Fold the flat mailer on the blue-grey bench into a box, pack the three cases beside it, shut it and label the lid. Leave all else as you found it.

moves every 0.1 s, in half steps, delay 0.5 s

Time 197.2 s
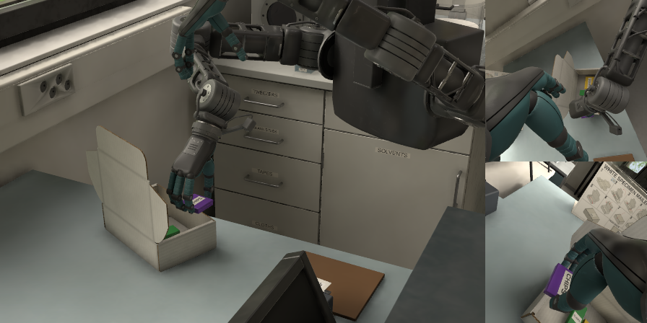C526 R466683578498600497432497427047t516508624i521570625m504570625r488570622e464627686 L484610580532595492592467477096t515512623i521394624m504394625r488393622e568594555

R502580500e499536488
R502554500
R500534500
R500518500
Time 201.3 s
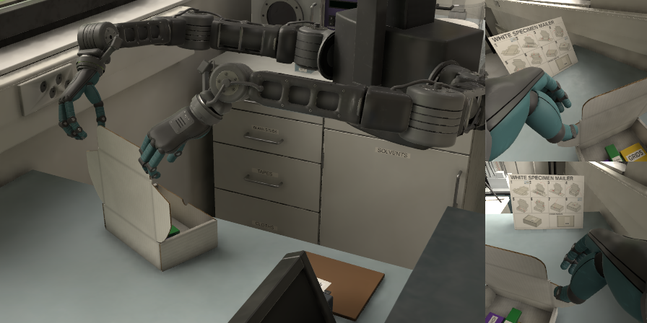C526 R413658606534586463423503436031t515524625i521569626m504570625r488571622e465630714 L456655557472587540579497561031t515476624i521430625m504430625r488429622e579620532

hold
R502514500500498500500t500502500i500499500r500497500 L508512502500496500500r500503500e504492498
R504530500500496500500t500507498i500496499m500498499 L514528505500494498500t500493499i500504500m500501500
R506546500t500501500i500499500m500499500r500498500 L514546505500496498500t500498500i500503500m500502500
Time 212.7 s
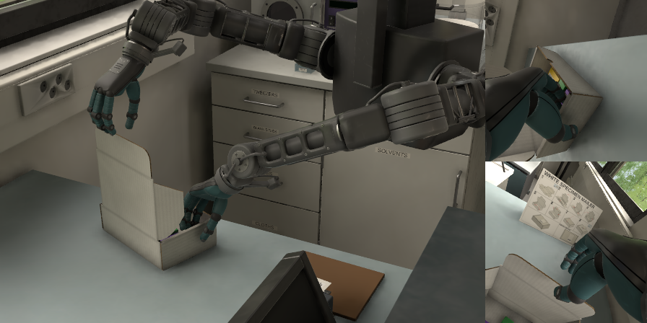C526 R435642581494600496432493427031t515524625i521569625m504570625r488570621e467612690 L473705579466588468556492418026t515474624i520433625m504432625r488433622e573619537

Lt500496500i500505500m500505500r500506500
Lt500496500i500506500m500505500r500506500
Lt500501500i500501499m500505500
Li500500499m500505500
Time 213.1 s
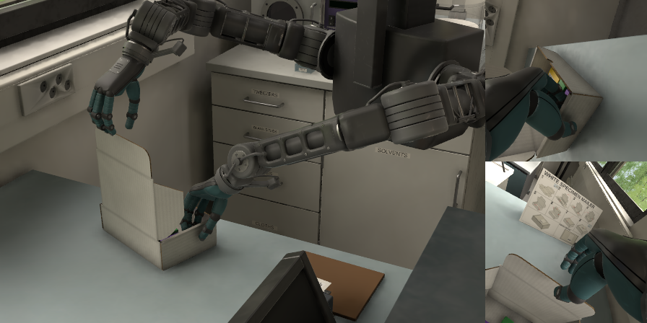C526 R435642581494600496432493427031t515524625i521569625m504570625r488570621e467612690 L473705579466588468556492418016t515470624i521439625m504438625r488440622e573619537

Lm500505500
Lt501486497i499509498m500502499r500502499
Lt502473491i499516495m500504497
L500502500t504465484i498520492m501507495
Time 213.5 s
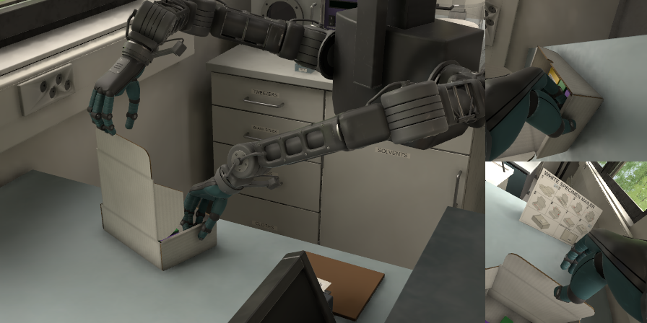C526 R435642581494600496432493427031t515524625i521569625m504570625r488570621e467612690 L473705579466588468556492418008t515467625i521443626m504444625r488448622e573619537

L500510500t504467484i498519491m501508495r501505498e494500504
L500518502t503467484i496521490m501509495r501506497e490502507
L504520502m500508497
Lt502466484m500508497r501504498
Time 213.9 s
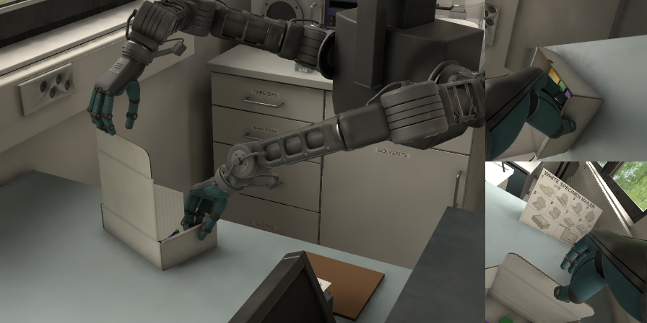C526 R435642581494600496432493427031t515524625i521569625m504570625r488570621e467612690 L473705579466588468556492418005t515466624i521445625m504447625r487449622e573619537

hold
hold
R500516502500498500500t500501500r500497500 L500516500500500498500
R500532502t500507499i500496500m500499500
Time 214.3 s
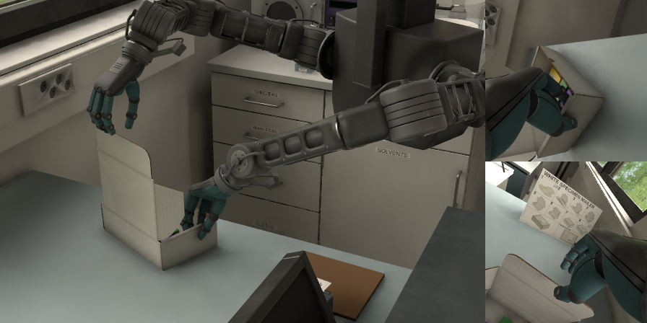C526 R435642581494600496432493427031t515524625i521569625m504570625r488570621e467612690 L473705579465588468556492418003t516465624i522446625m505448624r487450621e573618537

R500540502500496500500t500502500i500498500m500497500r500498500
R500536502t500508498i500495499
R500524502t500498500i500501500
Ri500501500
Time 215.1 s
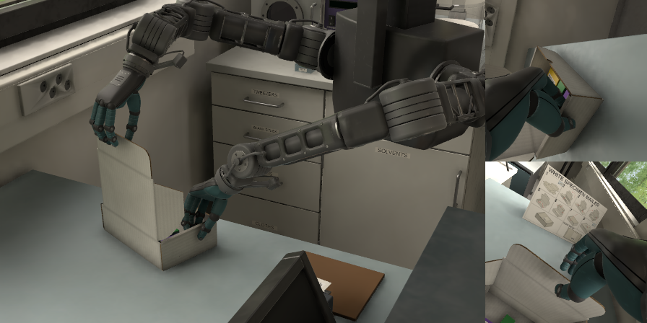C526 R435650581494600495433493426022t515530624i521566625m504568625r488568621e466616692 L473705579465588468556492418003t515465624i518446625m504448625r488450621e573618537

Rt500503500i500495500m500495500r500496500
Rt500503500i500495500m500496500r500496500
Rt500503500i500495500m500495500r500496500
Rt499503500i500495500m500495500r500496500
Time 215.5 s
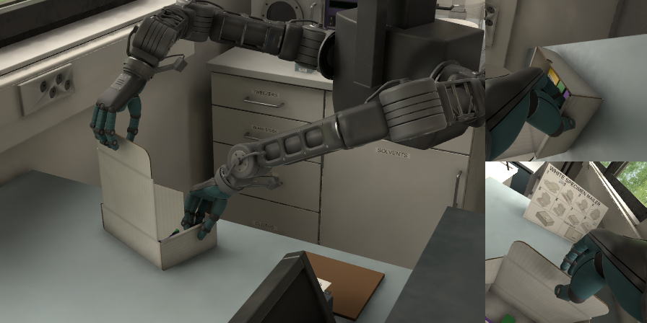C526 R435650581494600495433493426022t515528624i521565625m504565625r488566621e466616692 L473705579465588468556492418003t515465624i520446625m504448624r487450621e573618537

Rt499503500i500495500m500495500r500496500
Rt500504500i500495500m500495500r500495500
Rt500504500i500495500m500495500r500495500 Li499519491r501502499
Rt500504500r500495500
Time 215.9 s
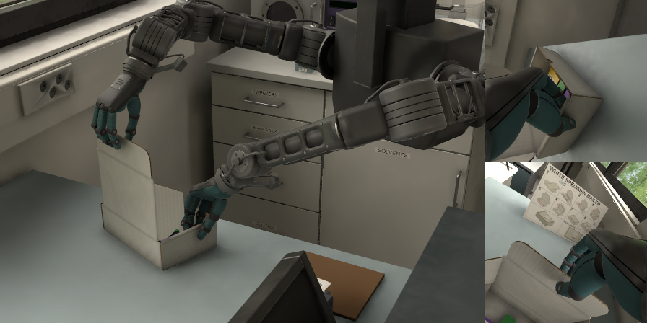C526 R435650581494600495433493426012t516532624i521559625m504560625r488561621e466616692 L473705579465588468556492418003t515465624i521446625m504448624r487450621e573618537

Rt500504498i499496498m500499499r500493500
Rt502515495i499491496m500497498
Rt503524489i498486493m500495496
Rt503526488i499484493m500494497r501496498
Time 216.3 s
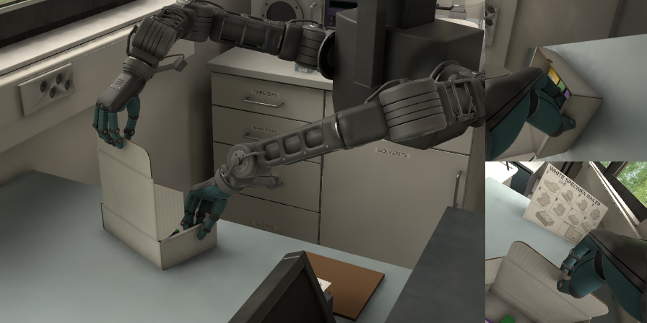C526 R435650581494600495433493426001t515536624i521553626m504553625r488554622e466616692 L473705579465588468556492418003t515465624i520446625m504448624r487450621e573618537

Rt503526488i499483493m500493497r501495497
Ri502483493
hold
Ri499484492r501496498
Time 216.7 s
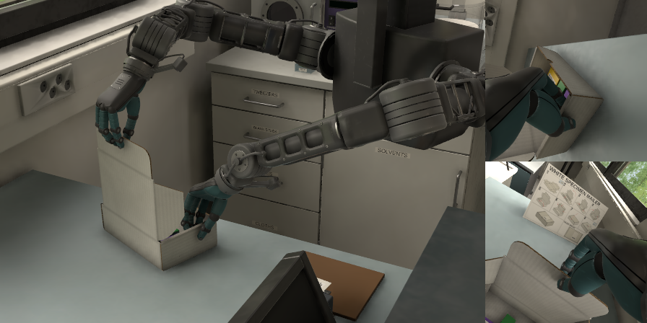C526 R435650581494600495433493426000t515538624i521552625m504551625r487549622e466616692 L473705579465588468556492418003t515465624i520446625m504448624r488450621e573618537

hold
hold
Lt505466484r500501500
R502500502
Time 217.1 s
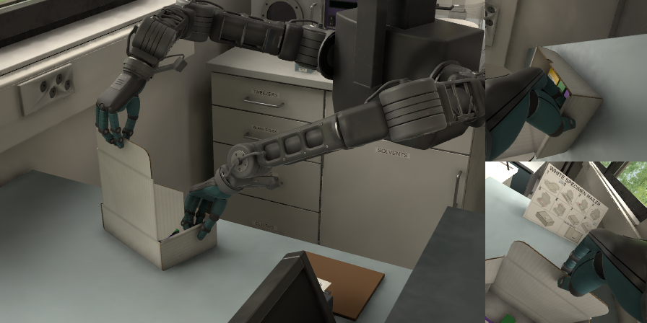C526 R435650581494600495433493426000t515539624i520551626m504550625r488549622e466616692 L473705579466588468556492418003t515465624i520446625m504448624r488450621e573618537

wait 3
R506502508494500506500
R513502515487500515500
R519506519481500521500t501526488m501495497
R521510521477500525500e499510556
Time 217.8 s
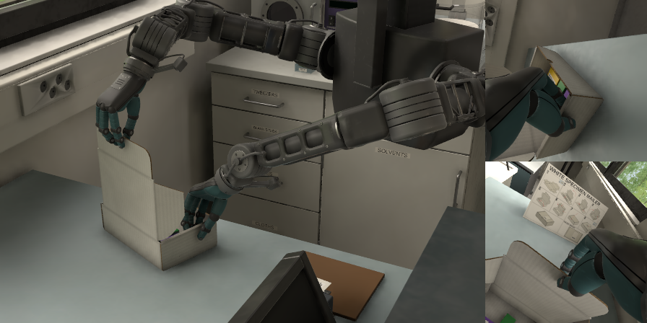C526 R435650581494600495433493426000t516539624i522551625m504550625r488549622e466616692 L473705579465588468556492418003t515465624i520446625m504448624r488449622e573618537

R521514521474500530500
R523520523470500532500
R523528523468500534500 Lm501510494r500502499
R521536521468500536500t500524489
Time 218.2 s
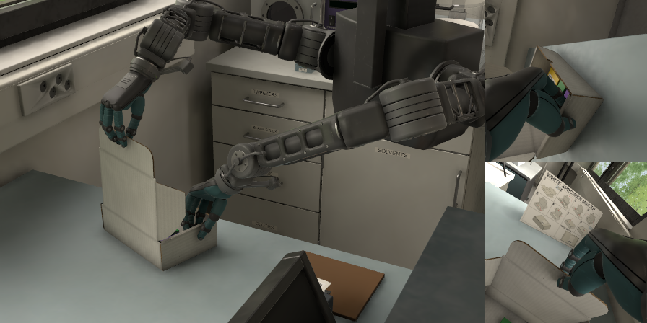C526 R438650584482597485435477427000t516539624i522551625m504550625r488549622e465617699 L473705579465588468556492418003t515465624i520446625m504448624r488449622e573618537

R519544517468500536500
R517550515470500534500t502524489m501492496r501495498 L502516500
R513558513470500532500e499558514
R511562509470500530500
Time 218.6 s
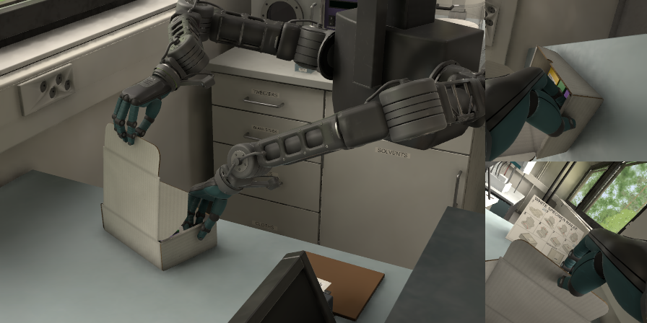C526 R441651587462586466444449435000t516540623i522552626m504551625r488550622e465623711 L473705579465588468556492418003t515465624i520446625m504448624r488449622e573618537

R506560506474500530500
R504552504476500527500
R502544500477500523500
R500542498481500519500t502526487i497482492m499492496r500497499
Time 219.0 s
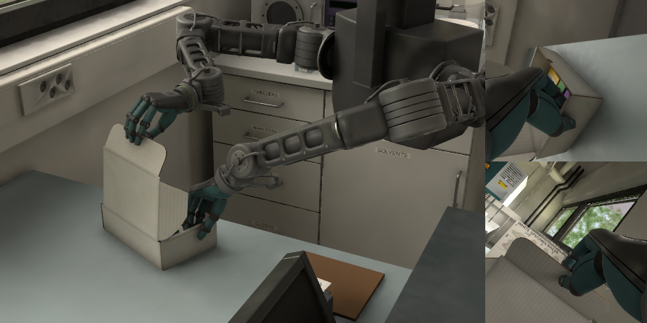C526 R444655590442562448461422451000t516542622i522554626m505553625r488552623e466635717 L473705579466588468556492418003t516465624i520446625m504448624r487450621e573618537

R498540496485500517500
R496540494487500515500t502525488m500492496
R496538494491500513500e498520474
R496536494494500508500 Lt506466484r500501500
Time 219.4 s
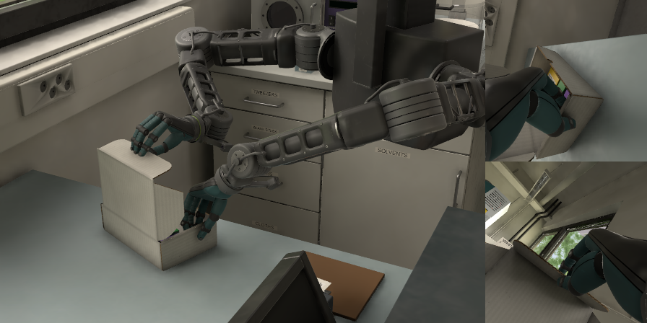C526 R445662590431537438480407468000t516540624i522554626m505553625r488550622e466646716 L473705579466588468556492418003t515465624i520446625m504448624r487450621e573618537

R498532494498500504500
R500530494t500520491i496485494m501493497r500498499
R504520498510500491500t500507498i498495499m500497499r500499500 L502516500
R508508504517500485500t500499500i500501500m500501500r500501500
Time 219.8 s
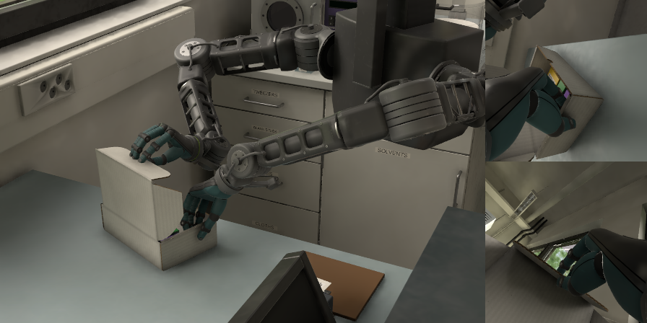C526 R443666590427519434493402480000t517539624i524554626m504553625r487550622e466651711 L473705579466588468556492418003t516465624i520446625m504448624r487450621e573618537

R510492505523500479500t500497500i501503500m500502500r500503500
R508478504525500475500t500496499i502506500m500504499r501504500
R502470502526500470500t499488500i499509498m500512499r500515499
R502464506526500470500t499495500i497506498m500508499r500514501e500448526
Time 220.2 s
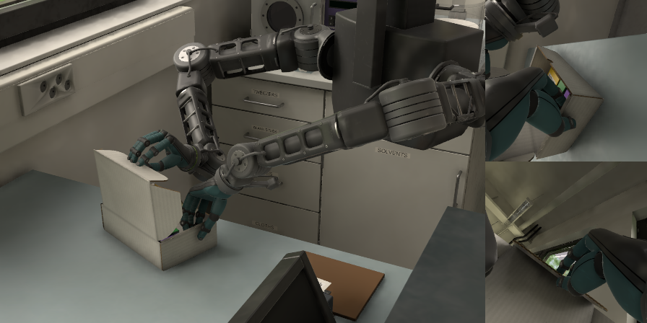C526 R443668589427515434495402483002t517538624i525556627m504555626r487551623e466653709 L473705579466588468556492418003t516465624i520446625m504448624r487449622e573618537

R520458531519498477500t499486501i498516497m501515500r500518499
R532458560511498481500t499484500i496523496m501516500r501515499
R499476578512494471500i497515499
R452494579516490459500i498504501m500507500r500508499
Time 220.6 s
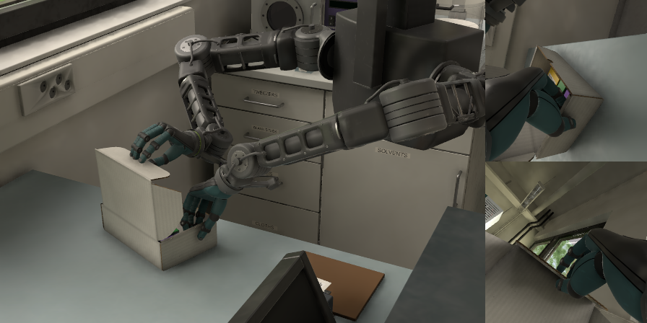C526 R445664590431538438479408467015t517532624i525563627m503561625r487558623e466646715 L473705579465588468556492418003t516465624i520446625m504448624r487449622e573618537

R432502572515490455500e547476589
R436504566514490457500e540478568 Le494502502
R443506557512490459500
R451506551510492463500 Lt504466484i499520491m500508496r501505498
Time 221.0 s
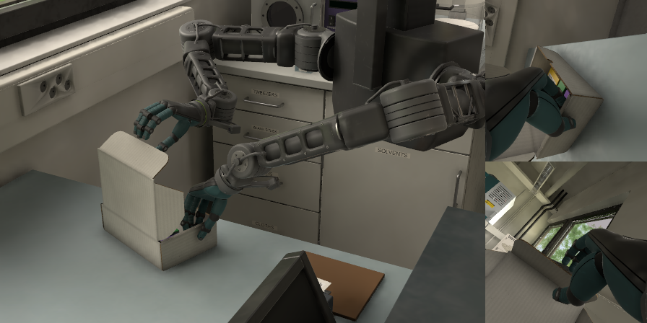C526 R448658600442557442464418456052t516515624i521585623m504579625r488578622e470639729 L473705579465588468556492418003t516465624i520446625m504448624r487449622e573618537

R455504547510494467500
R455508545510494469500
R454510541508492467500
R454510537506492466500
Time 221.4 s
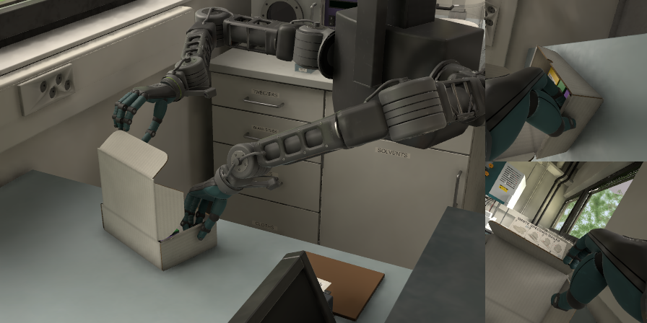C526 R435659615468577445445438444054t515512624i521582625m504581625r488582621e479634745 L473705579465588468556492418003t516465624i520446625m504448624r487449622e573618538

R454514531504492466500
R449522511496490460500
R443534489487490451500
R440540473481494449500
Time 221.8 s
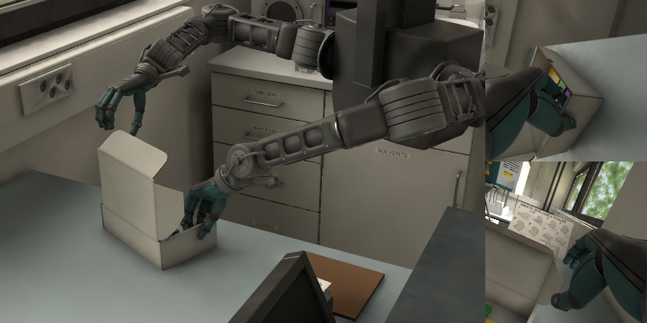C526 R426660624490586449435456438055t515512624i521582625m504581625r488582621e481633748 L472705579465588468556492418003t516465624i523446626m503448624r487450622e572618538

R442544465479496449500 Li496521490
R442544461477496451500
R443542457477496451500e464558398
R455542451477496453500e472568389
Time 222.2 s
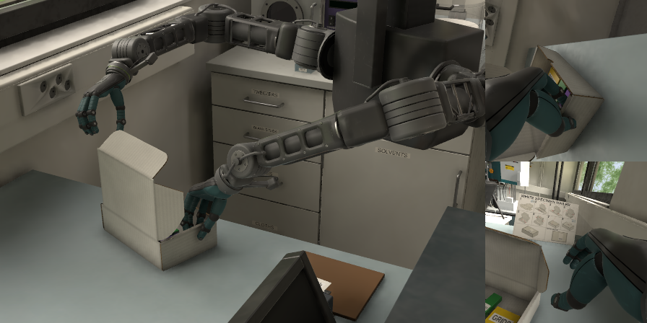C526 R415665627520583447429475434055t515512624i521582625m504581625r488582621e476633741 L472705579465588468556492418003t516465624i523446626m503448624r487450622e572618538

R471542446479496457500e486564389
R499526450488500473500e494546432
R522510459495502490500e503524488
R519502481e503508510
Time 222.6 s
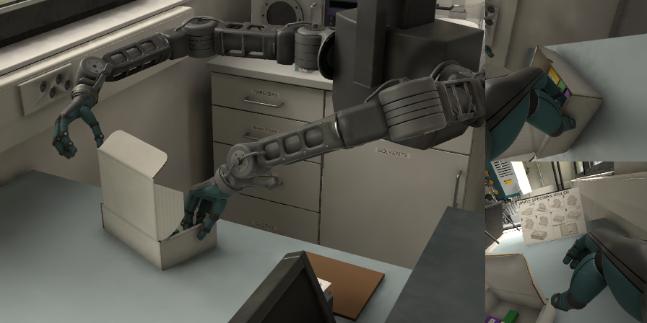C526 R404673618549560437426491434055t515512624i521582625m504581625r488582621e467641722 L473705579466588468556492418003t516465624i521446626m503448624r487450622e572618538

R508500496e500504506
hold
hold
R516500505
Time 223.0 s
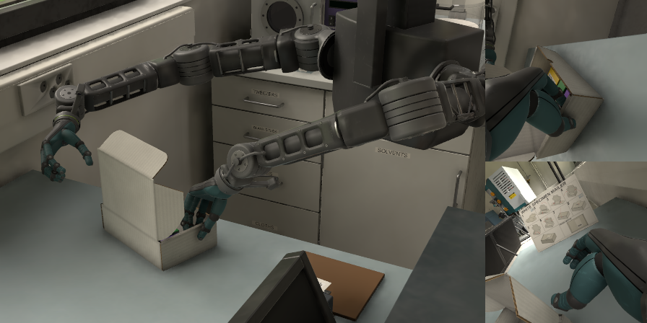C526 R404678606561542433426500432055t515512624i521582625m504581625r488582621e465651707 L473705579465588468556492418003t516465624i521446626m503448624r487450622e572618538

R531500508e508510540
R537502508e510518539
R536502504e510518533
R536500496 Lm502509496
